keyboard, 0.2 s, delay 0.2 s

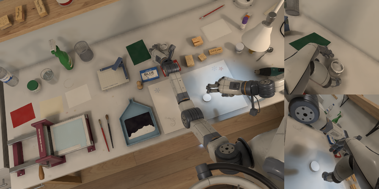R 198 1064 419, -35 91 21, -90 -39 21, 61, tips 15 9 124, 23 85 125, 6 85 125, -10 40 66, -21 39 59. L -48 1138 729, 27 60 76, 94 -1 -33, 63, tips 15 -8 125, 24 -85 126, 6 -88 125, -10 -41 65, -22 -39 60. Camera 1171, -13 92 37, 99 14 0

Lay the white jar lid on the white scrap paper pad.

R> x1 L> a6 r24 s16 x1
